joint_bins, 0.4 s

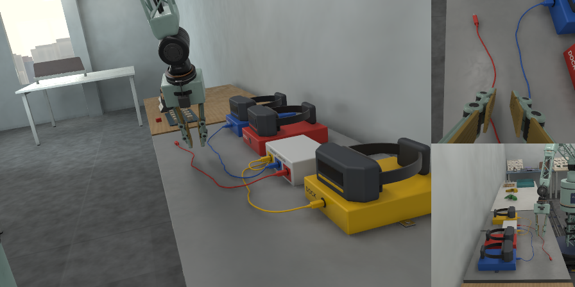R joints 32 58 99 -107 -7 -89, 835 -454 82, 37 -10 -93, -25 -97 0, 30. Torso joints 226. Camera -330 -309 430, 94 -17 -30, -22 -97 -14

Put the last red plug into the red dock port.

124 143 98 149 98 75 43 128
